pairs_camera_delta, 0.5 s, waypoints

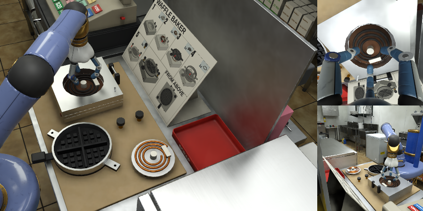R -270 -107 1176, -9 66 74, 42 -65 63, 57, tips 0 -36 146, 32 18 146, -31 18 146. Base. Camera 938, 8 -66 -74

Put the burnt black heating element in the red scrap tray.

position x=-1 y=+20 z=+24 rotation rx=+0.5 ry=-4.5 rz=-5.0 grip=-30 thumb thumb_x=+0 thumb_y=+15 thumb_z=-3 index index_x=-18 index_y=-10 index_z=-5 middle middle_x=+18 middle_y=-11 middle_z=-5 | base forward=+0 left=+0 turn_left=+0.0
